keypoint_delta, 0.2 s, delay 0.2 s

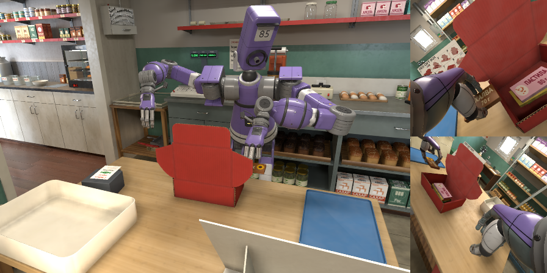R -255 358 1164, -2 100 -1, 7 -1 -100, 37, tips 15 21 125, 21 73 125, 4 73 125, -13 73 121. L 157 439 896, -4 99 -10, 38 11 92, 40, tips 15 -21 124, 23 -75 125, 6 -77 126, -10 -43 56. Base. Camera 580, -1 34 94, 100 3 0

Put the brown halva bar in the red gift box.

R500500500500501505500500496t500500500m500500500 L416498532489499476502498503t501489498i499506499m500506499r500501501 B500500500
